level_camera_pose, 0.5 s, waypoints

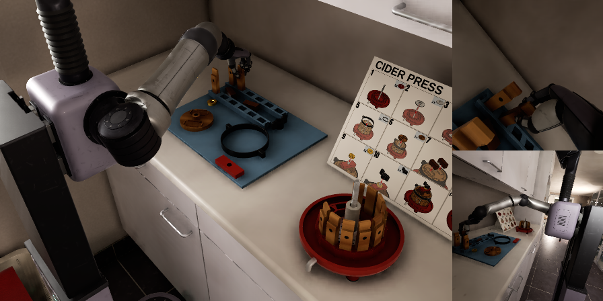R -6 782 1359, 8 99 6, 78 -10 62, 10, tips 13 27 104, 20 49 106, 5 49 105, -9 34 51. Base. Camera 868, -4 63 78, 100 7 0
R499695590508599506578490562010t500500500i500500500m500500500r500500500 B500500500

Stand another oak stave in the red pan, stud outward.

R503684579509599505587490549000t501511497i499494498m499495498r500502496
